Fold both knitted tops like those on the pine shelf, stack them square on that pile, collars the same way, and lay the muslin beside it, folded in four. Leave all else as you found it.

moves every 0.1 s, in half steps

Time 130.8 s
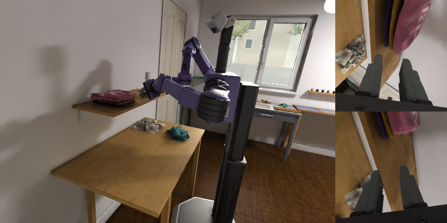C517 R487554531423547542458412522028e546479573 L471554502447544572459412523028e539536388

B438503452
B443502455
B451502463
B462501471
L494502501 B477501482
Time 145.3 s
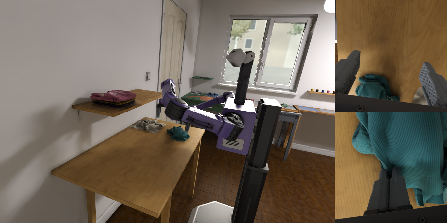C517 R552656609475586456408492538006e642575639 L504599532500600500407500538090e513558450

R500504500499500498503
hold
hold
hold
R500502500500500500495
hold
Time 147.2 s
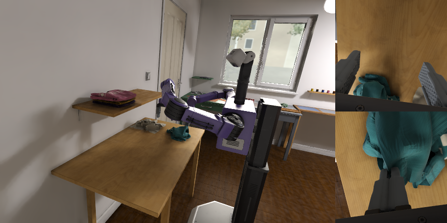C517 R553638608489596475408500538004e640567638 L504599532500600500407500538090e513558450

R505422484518500491500
R504416478518500491500
R503410474518500491500
R503404470518500491500
R504398467519500493500
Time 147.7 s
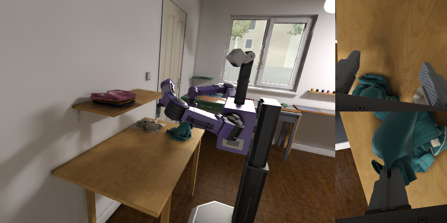C517 R554618603496599489408500539004e636555636 L504599532500600500407500538090e513558450

R503394465517500494500
R503398465516500492500
R503430474
R500466487
R501494497
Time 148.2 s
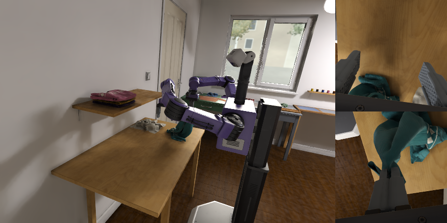C517 R555599597500600500408500539004e632543630 L504599531500600500407500538090e513558450

R499500503500500500500
R501502502
hold
hold
hold
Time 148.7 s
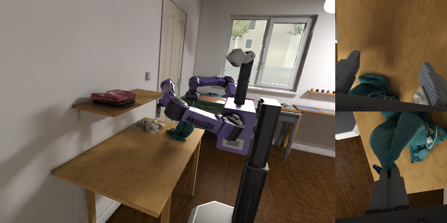C517 R555600597500600500408500539004e632543630 L504599532500600500407500538090e513558450

hold
L500500500
hold
hold
hold
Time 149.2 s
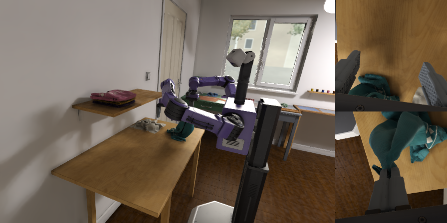C517 R555600597500600500408500539004e632543630 L504599532500600500407500538090e513558450

hold
hold
hold
hold
hold
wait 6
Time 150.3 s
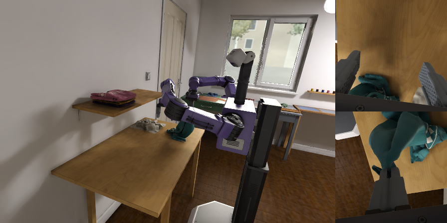C517 R555600597500600500408500539004e632543630 L504599532500600500407500538090e513558450

R490464489499518503500e495504503 L502490477511496499495
R481432480497538508500 L503480452519492497490
R472408471496552511500 L505472435527490496500
R472408467496554511500 L506470432528490497495
R474412470496554511500e480474483 L507470438528490497500
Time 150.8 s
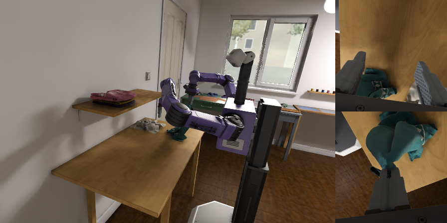C517 R551586593495600499422496562004e630539628 L504595522501599514406496533075e515560434

R476420474496554511500e480480487 L507472447527490496495
R476428479496554511500 L509474455527490496500
R478434478496554511500 L511476459525490496500
R479440477493556508500 L513476462523490497500
R481444476490556507500 L513476469521492496500
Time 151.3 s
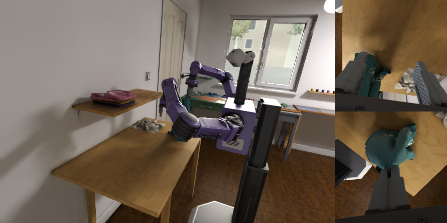C517 R545569587486599500456494590004e626534624 L506589511501594534403492523070e523565415

R480448479487556506500 L513478476521494496500e530522452
R481452480487556506500 L513480478519494497500e530522456
R481454480487558506500 L513480478519494497500
R483456479487558504500 L513478478519492497500
R484456481487558506500 L514480479519492497500
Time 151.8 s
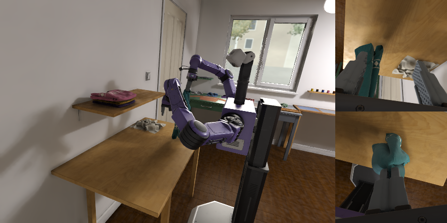C517 R541558582482598498500502600003e623529620 L509584506501587549402491517070e530569405

R484460481487556506500 L513480480519492497500
R485462483487556506500 L513482482519494497500
R485464483487556504500 L513482485520494499500
R487466482487558504500 L513482487520494499500
R487470482487558504500e487490488 L513482487519494497500
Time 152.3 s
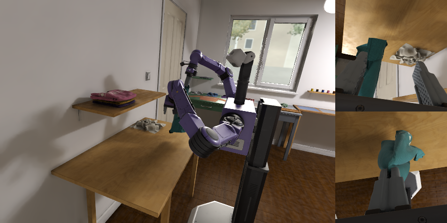C517 R538550579477597497540512591003e620525615 L512580502499580560401491510070e538572396

R487472484487558506500e483496493 L514482488521492496500
R488474486487556506500e483498493 L515482490521492496500
R488476486484558504500 L516482492519494497500
R487478484483558502500 L517482494516494496500
R487478484480560501500 L516484496516494496500
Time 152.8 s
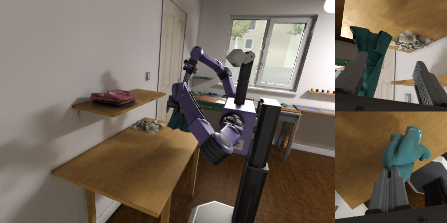C517 R535544575472596498575523562003e617524613 L515576500497569572400492503070e547574390

R488480486480558501500 L517484498516494496500
R491480487480558501500 L518484500516494496500
R491480487479558502500 L519482502516494496500
R491480487479560502500 L520484504516492496500
R491482487479560502500 L520484504517492498500
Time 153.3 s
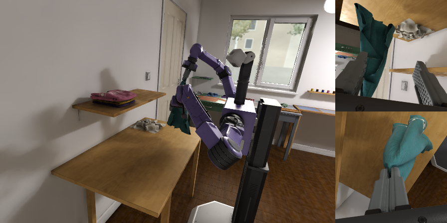C517 R532539571470595496595530512003e615522610 L520572500494559580400495496070e554576387

R491484487480560501500 L519486506517494498500
R491486487480558501500 L519484506516494496500
R492486488480558501500 L520484508516494496500
R492488488478558500500 L519486511514494497500
R493490490478560500500 L513488509513496498500
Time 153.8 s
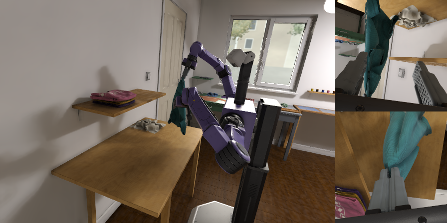C517 R530535568468594495588529463003e614520607 L524569501490549587401498490070e560578384

R493492490480556501500 L508492507
R495496494487538502500 L504496503504498498500
hold
hold
hold
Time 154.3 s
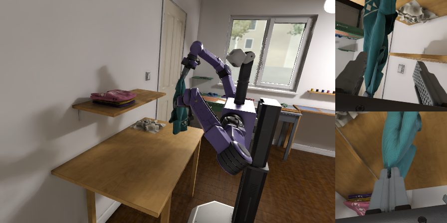C517 R529534567466594495575525439003e614520606 L525568502490546588401499489070e561578384

R501500502499500498500
hold
hold
hold
hold
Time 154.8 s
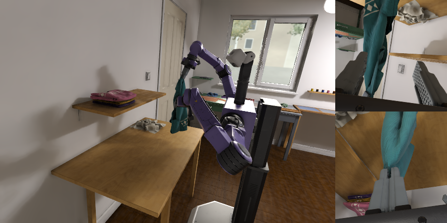C517 R529534567466594495575524439003e613520606 L525568502490546588401499489070e561578384

hold
hold
hold
hold
hold
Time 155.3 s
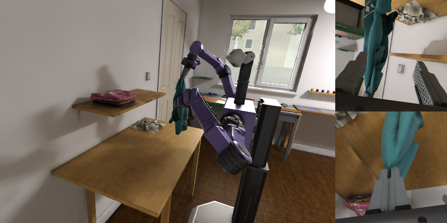C517 R529534567466594495575524439003e613520606 L525568502490546588401499489070e561578384

hold
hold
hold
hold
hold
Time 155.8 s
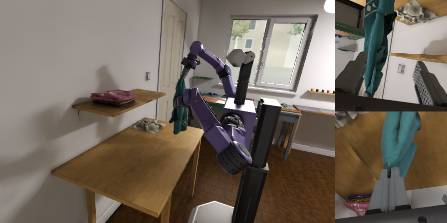C517 R529534567466594495575524439003e613520606 L525568502490546588401499489070e561578384

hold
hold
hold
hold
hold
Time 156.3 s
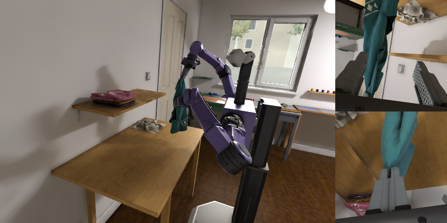C517 R529534567466594495575524439003e613520606 L525568502490546588401499489070e561578384

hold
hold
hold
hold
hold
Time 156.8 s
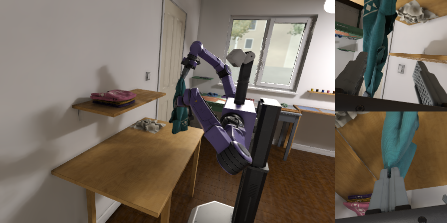C517 R529534567466594495575524439003e613520606 L525568502490546588401499489070e561578384

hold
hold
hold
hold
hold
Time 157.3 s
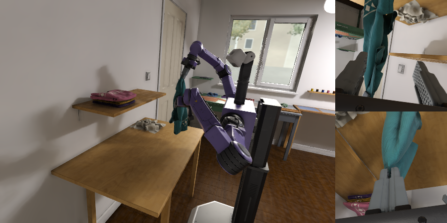C517 R529534567466594495575524439003e613520606 L525568502490546588401499489070e561578384

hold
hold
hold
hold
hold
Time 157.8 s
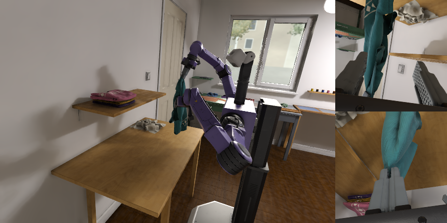C517 R529534567466594495575524439003e613520606 L525568502490546588401499489070e561578384

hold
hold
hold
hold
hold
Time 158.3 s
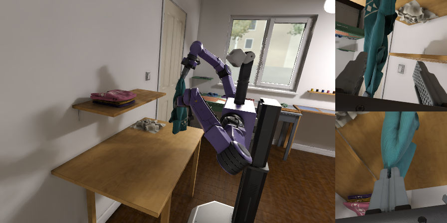C517 R529534567466594495575524439003e613520606 L525568502490546588401499489070e561578384

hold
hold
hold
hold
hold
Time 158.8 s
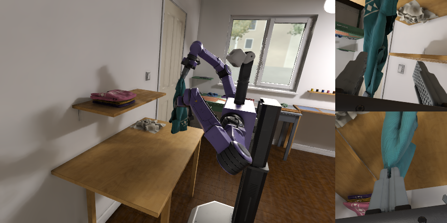C517 R529534567466594495575524439003e613520606 L525568502490546588401499489070e561578384

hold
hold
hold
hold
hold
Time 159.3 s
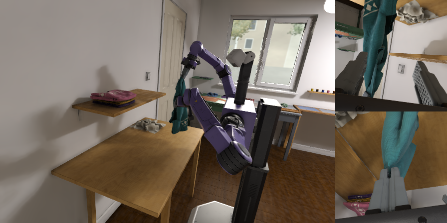C517 R529534567466594495575524439003e613520606 L525568502490546588401499489070e561578384

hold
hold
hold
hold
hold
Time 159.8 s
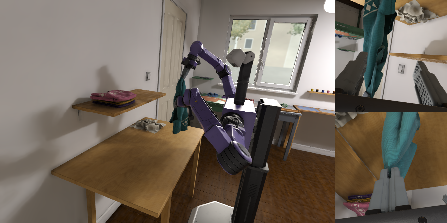C517 R529534567466594495575524439003e613520606 L525568502490546588401499489070e561578384

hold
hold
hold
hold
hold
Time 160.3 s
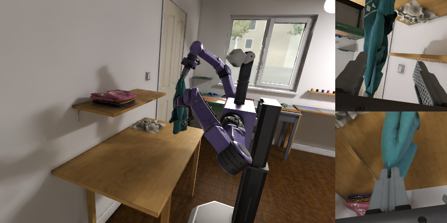C517 R529534567466594495575524439003e613520606 L525568502490546588401499489070e561578384

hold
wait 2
R496500502500490500500 L496492518503502501496
R492500502500480500500 L493484535507506501493
R487500506500472500500 L489478550509508500500
R486500507500470500500 L488478553509508500496
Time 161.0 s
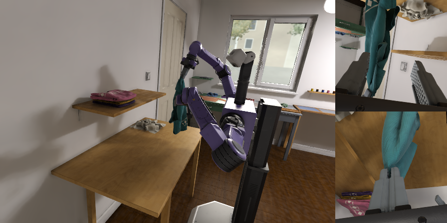C517 R528534567467594492581524447003e612521607 L524566507492543590400499492063e555576386

R486500507500468500500 L490476552511506499500
R488500504500468500500 L491476549511506499497
R488498504501468502500 L491474549512506501500
R489500505501470502500 L491476549510506502496
R487500506500470500500 L492476551510506502500
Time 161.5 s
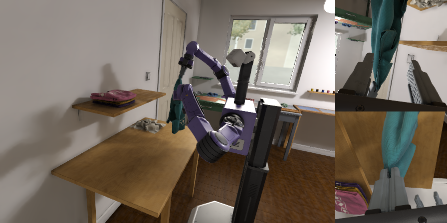C517 R525534569470594484592524469003e609522608 L522560519497536593400500497052e543573393

R487500506500468500500 L492478551511506499497
R487498506500468500500 L491476549511508499500
R488498504500468500500 L488476548511508499496e454496538
R488500504500470500500 L489476550510506502500
R488500504500472500500 L490478547509506500500
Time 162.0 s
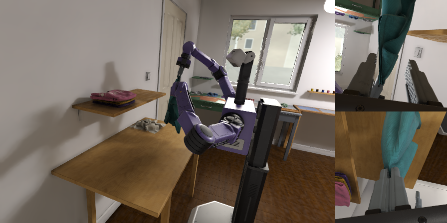C517 R522534570475594477597524493003e605523607 L520555531503529596400500503045e532571402

R491500504500480500500 L494486532507504501500
hold
L501498502
hold
hold
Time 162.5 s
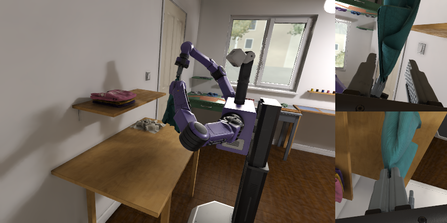C517 R521534570477594475597524501003e603524607 L519553535505526596400500505045e529570405

hold
hold
hold
hold
hold
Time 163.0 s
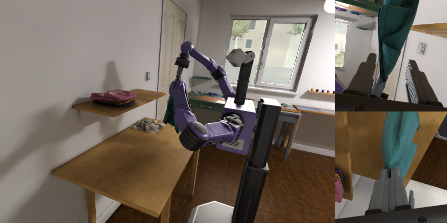C517 R521534571477594475597524501003e603524607 L519553535504526596400500505045e529570405

hold
hold
hold
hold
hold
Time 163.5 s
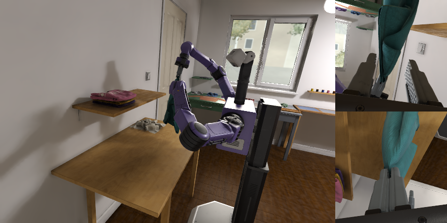C517 R521534571477594475597524501003e603524607 L519553535504526596400500505045e529570405

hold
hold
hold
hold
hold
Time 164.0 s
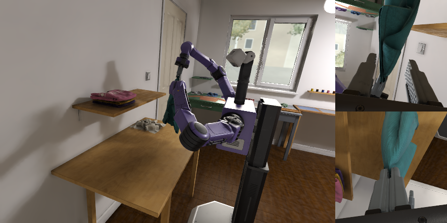C517 R521534571477594475597524501003e603524607 L519553535504526596400500505045e529570405

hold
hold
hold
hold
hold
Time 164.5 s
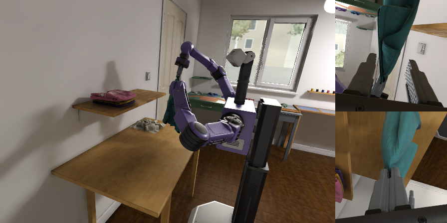C517 R521534571477594475597524501003e603524607 L519553535504526596400500505045e529570405

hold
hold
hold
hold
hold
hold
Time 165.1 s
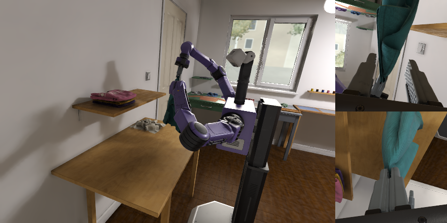C517 R521534571477594475597524501003e603524607 L519553535504526596400500505045e529570405

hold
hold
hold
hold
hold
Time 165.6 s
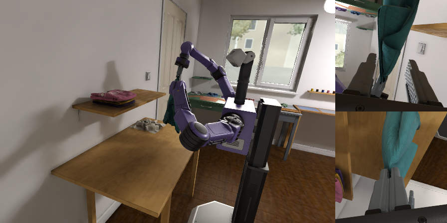C517 R521534571477594475597524501003e603524607 L519553535504526596400500505045e529570405

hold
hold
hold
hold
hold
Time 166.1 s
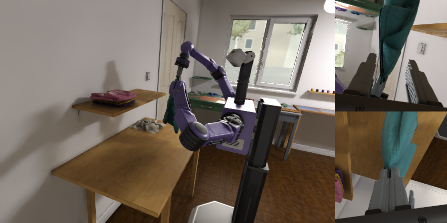C517 R521534571477594475597524501003e603524607 L519553535504526596400500505045e529570405

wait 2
R502500499498486505500 L498500501500506500500
R504500498497474513500 L496498502500512500500
R506500499496466515500 L496498504500518500500
R505498502496464515500 L496498506500518500500
R504498500496464515500 L496498504500518500500
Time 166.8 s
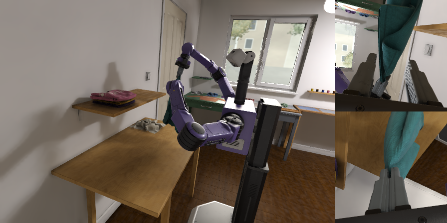C517 R522534570475592469593532518003e605526611 L518553535513526596401500514045e527571407

R504500498496464515500 L496498502500518500497
R505500497497464517500 L496498502500518500500
R505500497496464518500 L497498504500518500500
R504500498495464516500 L496498506500518500500
R504500500496464515500 L496498506500518500500
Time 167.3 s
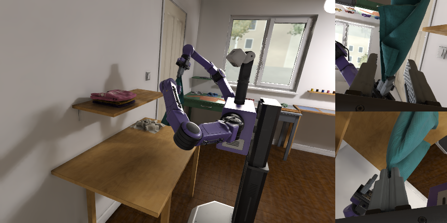C517 R523535570473587459579544542003e605530615 L517552536527526593404499528042e524573412

R504498500496464515500 L496498504500518500500
R505498497496464515500 L495498503500518500500
R505498497496464515500 L496498502502518499500
R504500498497464517500 L497498504502520499500
R504500498496464518500 L496498504500518500500
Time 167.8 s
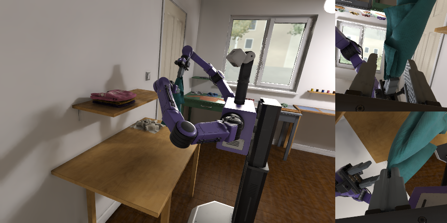C517 R524534569476583450558554561003e605533618 L516552537540525588409500542042e520574417

R504500498496464515500 L496498504500518500497
R504500500496464515500 L496498504500518500497
R505498497496466515500 L497498504500518500500
R504500498496476511500
R502500499
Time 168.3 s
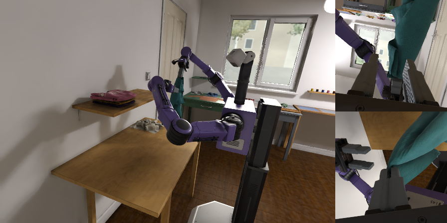C517 R524535569481579441533561572003e603536620 L515552538552526582416500554039e517574424

L500500500
hold
hold
hold
hold
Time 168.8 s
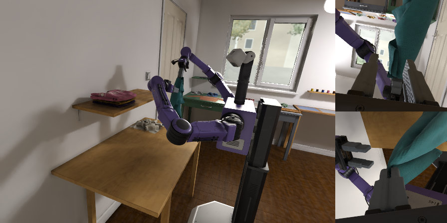C517 R524534569482579441532562572003e603536620 L515552538552526582416500554039e517574424

hold
hold
hold
hold
hold
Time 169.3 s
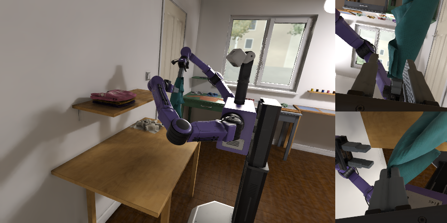C517 R524534569482579441532562572003e603536620 L515552538552526582416500554039e517574424

hold
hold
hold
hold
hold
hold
